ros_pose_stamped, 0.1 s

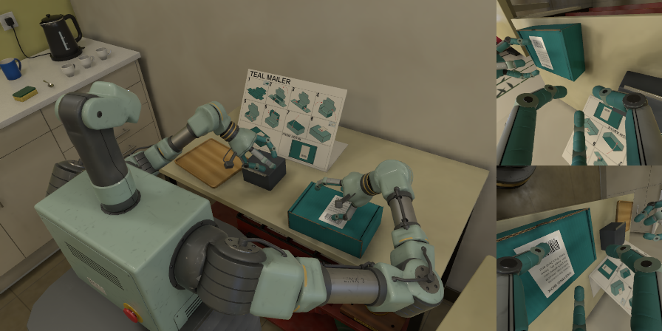R 553 -156 135, 11 70 -71, 67 48 57, 93, tips 0 -58 147, 46 27 146, -46 27 146. L 559 67 175, 32 -59 -74, -36 65 -67, 45, tips 0 32 147, 26 -15 146, -26 -15 147. Base. Camera -213 -499 951, 59 50 -63, 57 -81 -11
right_pose: {position: {x: 0.5525, y: -0.1564, z: 0.1349}, orientation: {x: -0.351, y: -0.855, z: -0.370, w: 0.090}}
right_gripper: {position: 0.0934}
right_thumb: {thumb_x: 0.0000, thumb_y: -0.0579, thumb_z: 0.1472}
right_index: {index_x: 0.0459, index_y: 0.0268, index_z: 0.1463}
right_middle: {middle_x: -0.0460, middle_y: 0.0266, middle_z: 0.1465}
left_pose: {position: {x: 0.5589, y: 0.0670, z: 0.1752}, orientation: {x: -0.232, y: 0.905, z: -0.346, w: 0.089}}
left_gripper: {position: 0.0453}
left_thumb: {thumb_x: 0.0000, thumb_y: 0.0317, thumb_z: 0.1466}
left_index: {index_x: 0.0262, index_y: -0.0150, index_z: 0.1463}
left_middle: {middle_x: -0.0261, middle_y: -0.0150, middle_z: 0.1468}
base: {forward: 0.0000, left: 0.0000, turn_left: 0.000}

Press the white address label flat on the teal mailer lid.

right_pose: {position: {x: 0.5558, y: -0.1896, z: 0.1694}, orientation: {x: -0.350, y: -0.855, z: -0.372, w: 0.088}}
right_gripper: {position: 0.0915}
right_thumb: {thumb_x: 0.0000, thumb_y: -0.0539, thumb_z: 0.1462}
right_index: {index_x: 0.0462, index_y: 0.0269, index_z: 0.1463}
right_middle: {middle_x: -0.0458, middle_y: 0.0266, middle_z: 0.1462}
left_pose: {position: {x: 0.5583, y: 0.0674, z: 0.1757}, orientation: {x: -0.232, y: 0.904, z: -0.346, w: 0.090}}
left_gripper: {position: 0.0597}
left_thumb: {thumb_x: 0.0000, thumb_y: 0.0375, thumb_z: 0.1465}
left_index: {index_x: 0.0326, index_y: -0.0192, index_z: 0.1462}
left_middle: {middle_x: -0.0331, middle_y: -0.0192, middle_z: 0.1466}
base: {forward: -0.0002, left: 0.0001, turn_left: 0.000}
